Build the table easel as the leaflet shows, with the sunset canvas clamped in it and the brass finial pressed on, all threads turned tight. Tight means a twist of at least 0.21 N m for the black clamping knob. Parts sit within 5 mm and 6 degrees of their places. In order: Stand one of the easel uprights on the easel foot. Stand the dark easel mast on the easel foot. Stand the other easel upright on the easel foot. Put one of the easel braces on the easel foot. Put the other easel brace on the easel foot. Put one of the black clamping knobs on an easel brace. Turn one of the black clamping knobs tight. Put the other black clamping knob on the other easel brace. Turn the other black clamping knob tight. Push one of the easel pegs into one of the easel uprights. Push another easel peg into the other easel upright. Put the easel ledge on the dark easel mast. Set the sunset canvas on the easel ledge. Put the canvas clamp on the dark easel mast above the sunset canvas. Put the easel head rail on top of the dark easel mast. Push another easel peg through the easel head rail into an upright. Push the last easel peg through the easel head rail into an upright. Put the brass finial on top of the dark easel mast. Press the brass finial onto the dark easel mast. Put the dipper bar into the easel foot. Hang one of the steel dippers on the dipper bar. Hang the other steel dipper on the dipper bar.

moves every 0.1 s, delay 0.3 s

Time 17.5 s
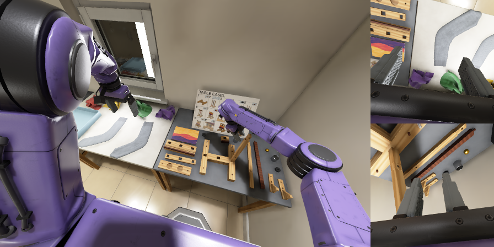C550 R585650347544586475573482566034e593589283 L433600347500600500403500523094e464512276

R543542462495537507500
R536545460496539503500
R528543462497538500500
R521538467497533499500
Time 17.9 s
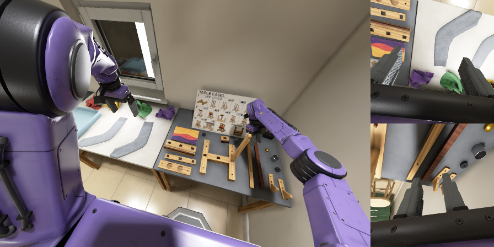C550 R608663336510588454597501524034e596595280 L433600347500600500403500523094e464512276

R512531475498521498500
R504525482499510499500
R500515491
hold
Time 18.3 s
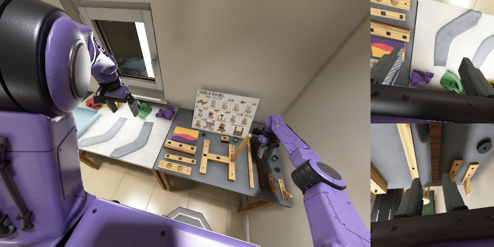C550 R616677324491586451599501484034e599603275 L433600347500600500403500523094e464512276

hold
hold
R498509495501500500508e503509493
R497519489
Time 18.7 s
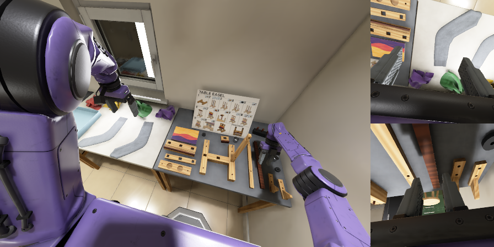C550 R617682321489586451598500479034e601605273 L433600347500600500403500523094e464512276

R497528484
R497529483
R497526485
R497520489501501499500
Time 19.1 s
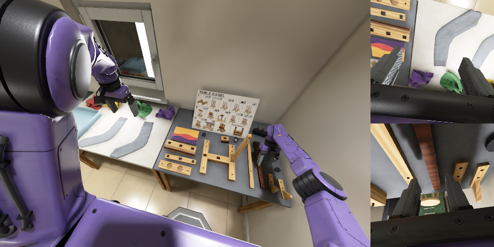C550 R616686319489587451598500479042e602609269 L433600347500600500403500523094e464512276

R498511494
R499505497
R500500500500500500500
hold
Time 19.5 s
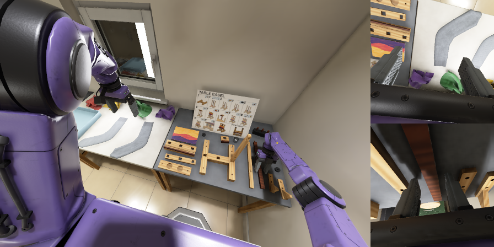C550 R615696313489587452598500478042e603613266 L433600347500600500403500523094e464512276

hold
R500500500500500500460
R500500500500500500460
R500500500500500500463
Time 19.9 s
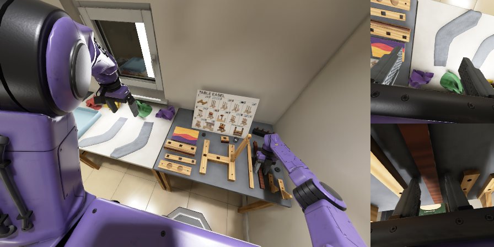C550 R615696313490587452598500478042e603613266 L433600347500600500403500523094e464512276

hold
R500498500
R501488500
R500476503
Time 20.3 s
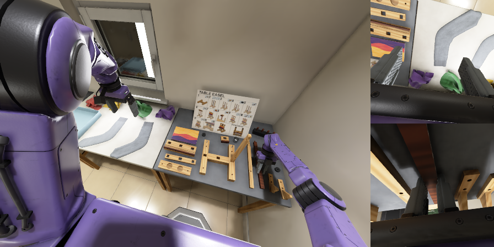C550 R615696313490587452598500478019e603613266 L433600347500600500403500523094e464512276

R495463514502504495500
R487455527504508491500
R480454540507514485500
R475456549509519483500
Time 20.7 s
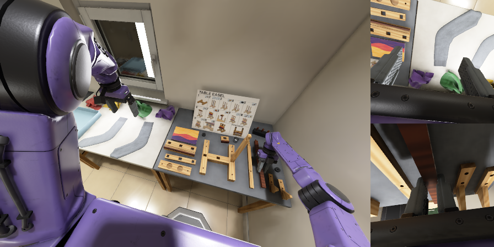C550 R615689315491588453597498477019e607610264 L433600347500600500403500523094e464512276

R472458552511524481500
R471457552513527481500
R468457549515526482500e483491518
R464457545518522483500
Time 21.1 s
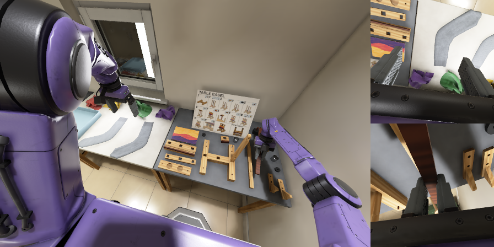C550 R607672332500593463587482455019e605604269 L433600347500600500403500523094e464512276

R458459540521511484500
R452462535522499485500
R444472524521484487500
R437483513518474490500
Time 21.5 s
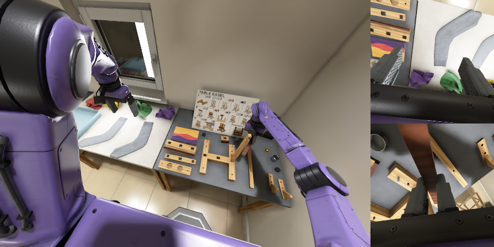C550 R593656349514598483566478428019e600601275 L433600347500600500403500523094e464512276

R433497501516468493500e496518494
R432507495514467496500
R435518497515469502500
R444525500519473506500
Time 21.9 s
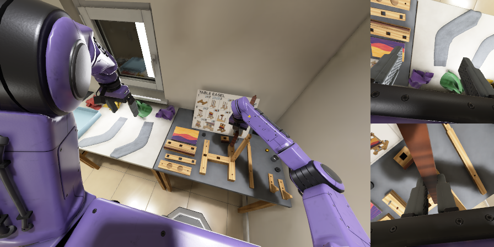C550 R571648355528595514581484444019e598603276 L433600347500600500403500523094e464512276

R469529493527482503500
R494526478534490498500e525541441
R508510459538495493500e534530432
R509493448537497492500e533517435
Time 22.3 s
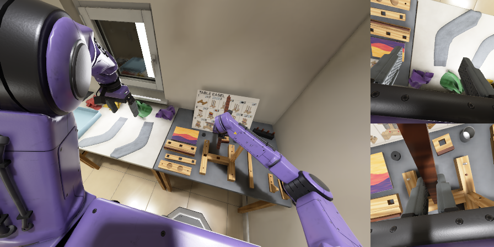C550 R551657354516588544596496473019e598615267 L433601347500600500403500523094e464512276

R505491452530499493500
R501501464521499496500
R500514481511499498500
R500520492
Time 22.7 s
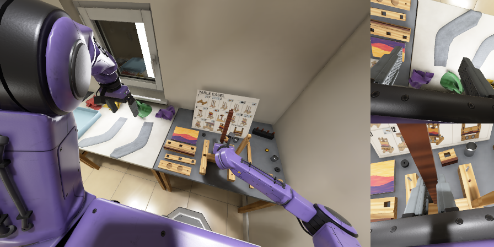C550 R552657338519558579597500477019e609624245 L433600347500600500403500523094e463512277

R501516498
hold
hold
hold
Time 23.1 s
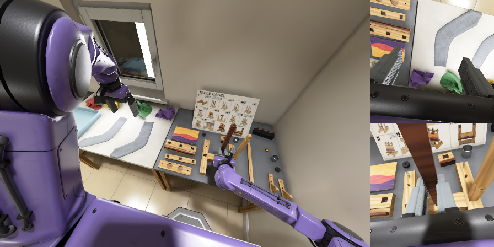C550 R552662333519549585598500478019e610625239 L433600347500600500403500523094e464512276

hold
hold
R501500500
hold
hold
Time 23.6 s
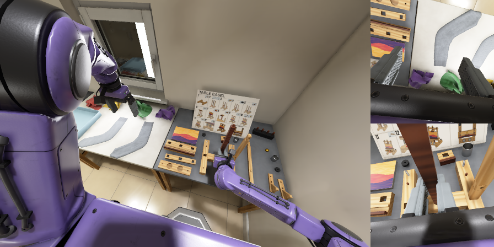C550 R552663333519550585598500478019e610625239 L433600347500600500403500523094e464512276

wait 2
R500501500501501499500
R500503500
R500504500
R500504500
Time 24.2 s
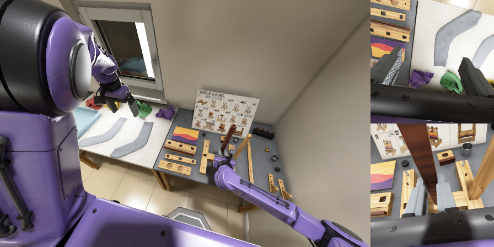C550 R553663333519550585598500478019e610625239 L433600347500600500403500523094e464512276

R500505499
R500506499
R500506500
R500506500
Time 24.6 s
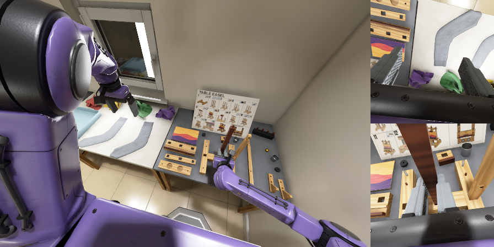C550 R553664333520549585597500477019e610626239 L433600347500600500403500523094e464512276

R500506500
R500506500
R500506500
R500507500
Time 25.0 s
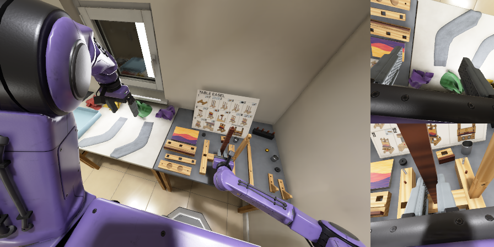C550 R553667333520549585597500477019e609626239 L433600347500600500403500523094e464512276

R500507499
R500506499e497504496
R500506500
R500506500
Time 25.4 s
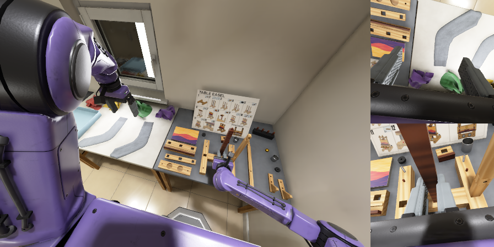C550 R553669333520549585597500477019e609627238 L433600347500600500403500523094e464512276

R500507500
R500507500
R500506500
hold
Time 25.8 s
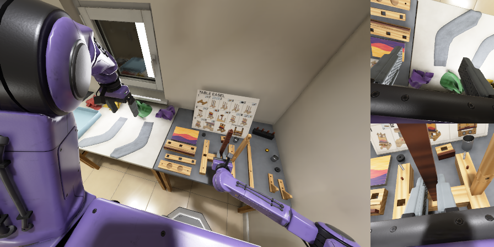C550 R553672333520549585597500477019e608628238 L433600347500600500403500523094e464512276

hold
hold
R500500501500500500500
hold
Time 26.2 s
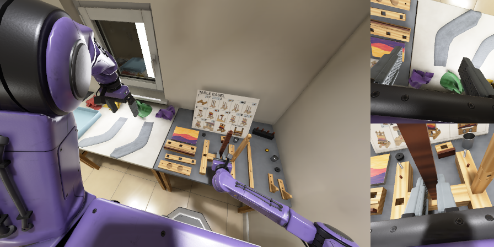C550 R553673333520548585597500477019e608629238 L433600347500600500403500523094e464512276

hold
hold
hold
R500500500500500500523
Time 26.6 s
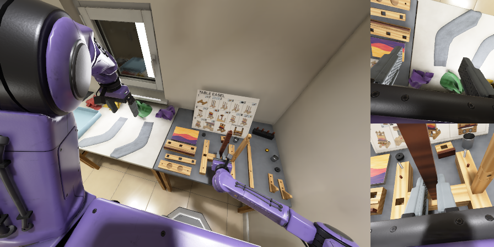C550 R553673333520549585597499477019e607628238 L433600347500600500403500523094e464512276

hold
hold
R500500500
R498497493
R494490481
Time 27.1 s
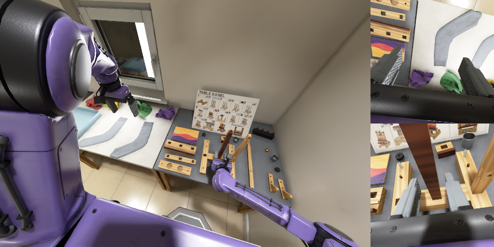C550 R553673333520549585597499477042e607628238 L433600347500600500403500523094e464512276

R481484476496497497500
R462482480490492493500
R450483491484487491500e479507527
R449487501479485491500e475505535
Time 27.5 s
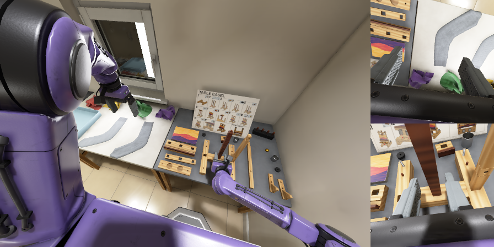C550 R550670327520550585598498478042e608628236 L433600347500600500403500523094e464512276

R458490517475485494500e475499542
R467492536472486500500e473491548
R478487550473490505500e473485550
R489478557476495509500e473480548
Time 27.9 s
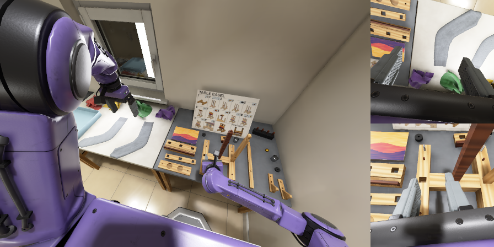C550 R533665327513567573599485497042e600630248 L433600347500600500403500523094e464512276

R500470554478496507500e477474545
R509465548479493504500
R521464538480487500500
R537465529480480497500
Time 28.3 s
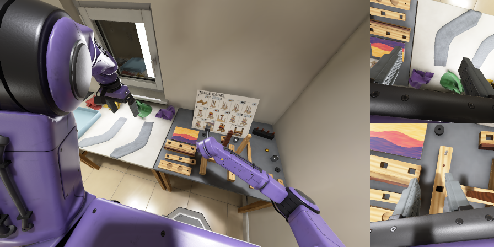C550 R527659346501587548599493510042e590623266 L433601347500600500403500523094e464512276

R554474520481481497500
R566487512483488498500
R571503503484499500500e518483499
R572515495485508501500e518492494
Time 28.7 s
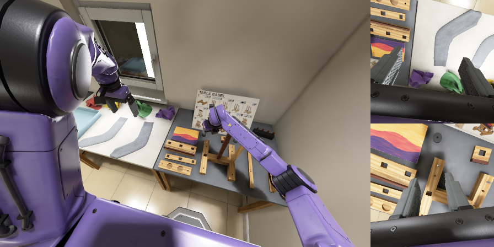C550 R539647358496597524595496532042e590607278 L433601347500600500403500523094e464512276

R570524488486514501500e517500490
R566531483487518501500
R562536477487520500500
R560538473487521499500
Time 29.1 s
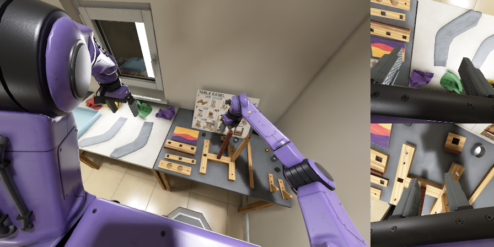C550 R565650358495600504596503527042e597602277 L433600347500600500403500523094e464512276

R557539469487521498500
R555538466487521497500
R550535464488520497500
R543531466489517498500
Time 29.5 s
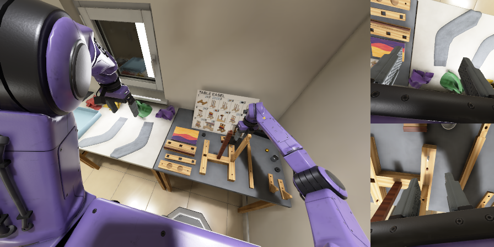C550 R588664348495599489600505500042e602605272 L433601347500600500403500523094e464512276

R532529472492513498500
R517527481e500512492
R506521489498503499500e497512494
R500511496
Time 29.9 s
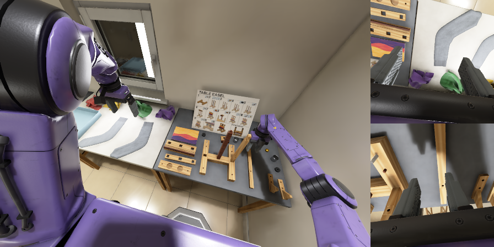C550 R604676336493597476597501477042e606607267 L433601347500600500403500523094e464512276

R500503499
hold
hold
R499510497
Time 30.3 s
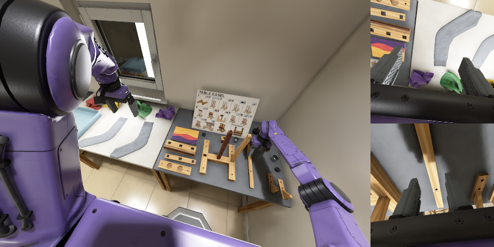C550 R606682333493596474597500474042e605610266 L433600347500600500403500523094e464512276

R499521495
R498531492501500500500
R497532492
R497528492
R498521495
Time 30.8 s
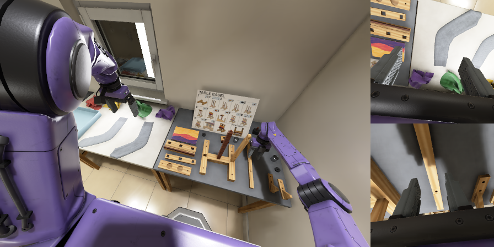C550 R606687332493596474597500474042e604613265 L433600347500600500403500523094e464512276

R499512497
R500505499
R500501500
hold
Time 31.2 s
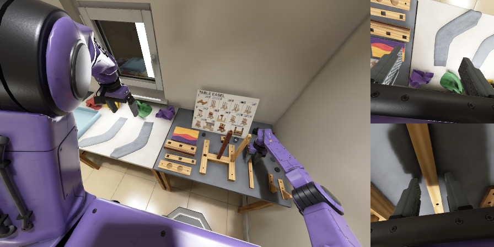C550 R605696330493597475597500474042e601616264 L433600347500600500403500523094e464512276

hold
R500500500500500500460
R500500500500500500460
R500499500500500500473
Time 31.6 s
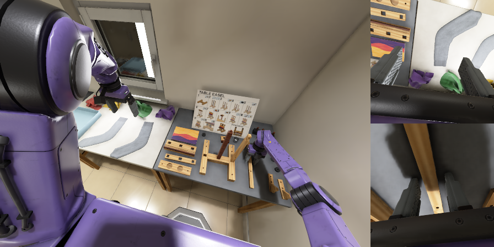C550 R605697330493597475597500474042e601616264 L433600347500600500403500523094e464512276

hold
R500492500
R500480500
R496465508504495500500
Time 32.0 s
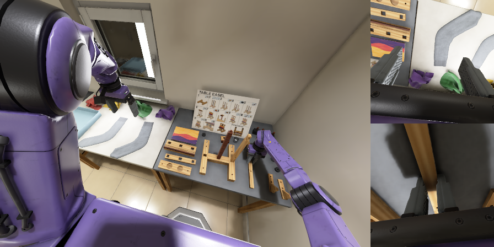C550 R605697329493597475597500474019e602616264 L433600347500600500403500523094e464512276

R489454519509486500500
R480449532514476501500e511488499
R472449541519469500500
R467449545522466499500
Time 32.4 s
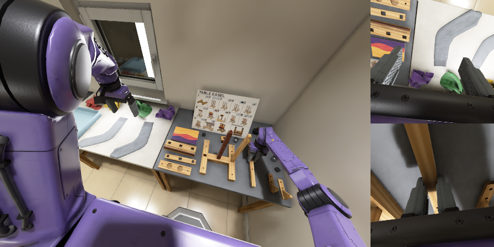C550 R604686333495598480598501481019e607613262 L433600347500600500403500523094e464512276

R465448545523465498500
R464447542523466496500
R463446538523469493500
R459448536523475490500e496494508
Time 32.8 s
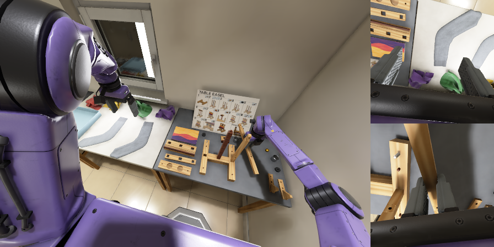C550 R591664350500600509596498529019e609609263 L433600347500600500403500523094e464512276

R455449534523482488500e491496511
R454460531523496488500
R456474527523512490500
R454484521521525496500
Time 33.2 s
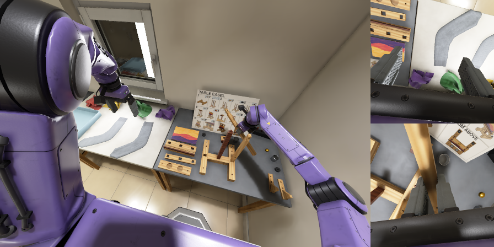C550 R578648362505594534583477552019e607606266 L433600347500600500403500523094e464512276

R447483515518530505500e462506524
R439478507512529512500e458502525
R434475499505524516500
R438482488506520516500
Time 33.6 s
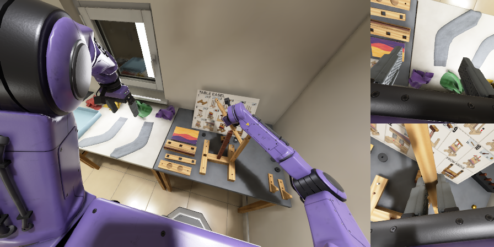C550 R560639371522581554589461522019e597607274 L433600347500600500403500523094e464512276

R450498479513519512500
R469514470524516507500
R489522464533511502500e515538469
R499520455538505500500e527539458
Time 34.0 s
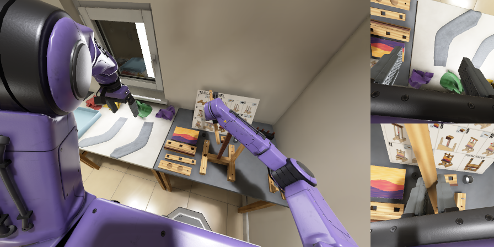C550 R538633368522579557597478492019e586607280 L433601347500600500403500523094e464512276

R498511445539500501500e531533454
R494506444535497503500e527524458
R492508452526496504500e518518465
R494515468516497503500
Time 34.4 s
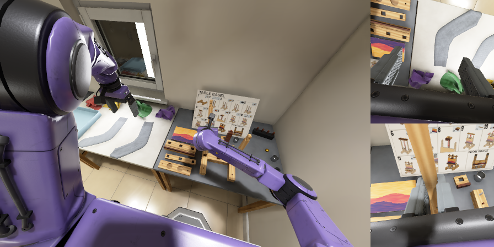C550 R534639352527547584596490475019e593621266 L433600347500600500403500523094e464512276

R497522485
R500521496
hold
R500504500
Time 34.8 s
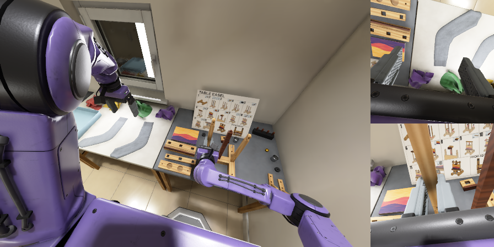C550 R532644338522525594597500478019e598626257 L433600347500600500403500523094e464512276

hold
hold
hold
hold
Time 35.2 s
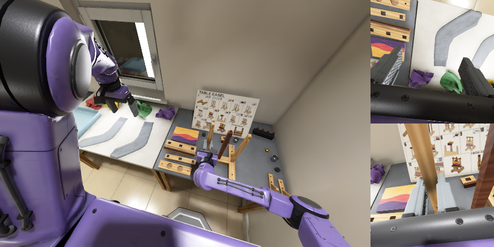C550 R532647338522526594597500478019e598627256 L433601347500600500403500523094e464512276

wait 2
R501500500
R502500501
R502501501
R501502501
R500504500
R500505499
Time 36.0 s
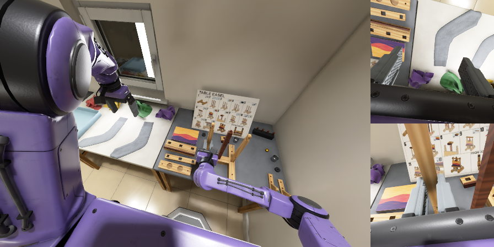C550 R532647338522526594597500477019e598626256 L433600347500600500403500523094e464512276

R500506499
R500506500
R501507500
R500507500
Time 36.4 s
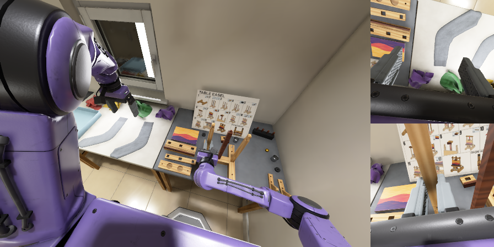C550 R532649338522526594597500477019e598627256 L433601347500600500403500523094e464512276

R500507500
R500506500
R501506500
R501506500
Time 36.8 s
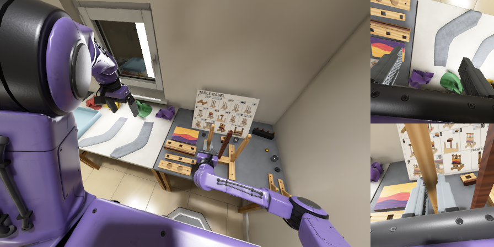C550 R532652339522526594597500478019e597627255 L433601347500600500403500523094e464512276

R500507500
R500507500
R500507500
R500506500
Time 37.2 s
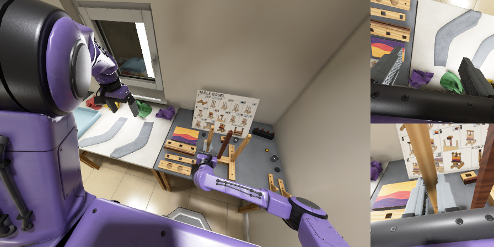C550 R532654339522526594597500478019e597627255 L433601347500600500403500523094e464512276

R500506500
R500504500
hold
R501502500
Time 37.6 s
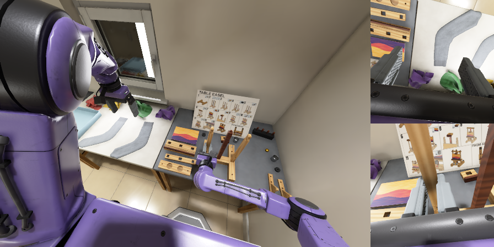C550 R532656339522526594597500478019e597628255 L433601347500600500403500523094e464512276

hold
hold
R500500500
hold
hold
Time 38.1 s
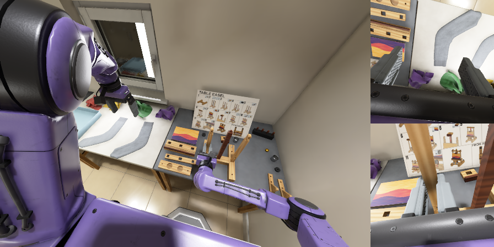C550 R532657339522525594597500478019e597628255 L433601347500600500403500523094e464512276

hold
R500500500500500500527
hold
hold
hold
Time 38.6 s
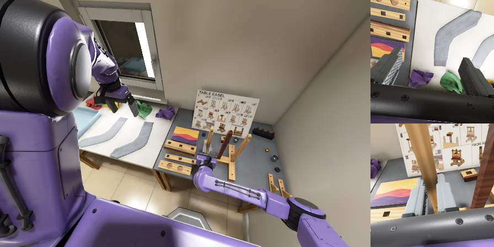C550 R532657338522525594597500478019e597628255 L433601347500600500403500523094e464512276

R500499498
R497497486
R495493473497499497500
R497487470489495488500
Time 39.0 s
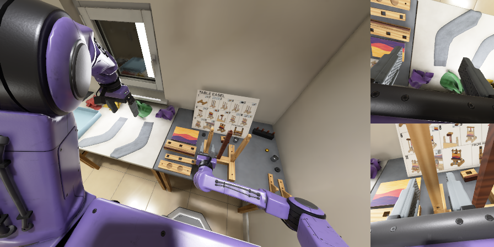C550 R532657339522526594597500478046e597628255 L433600347500600500403500523094e464512276

R502482475479490478500
R505479483473485472500e518480508
R507479487471481471500
R507480490472478471500
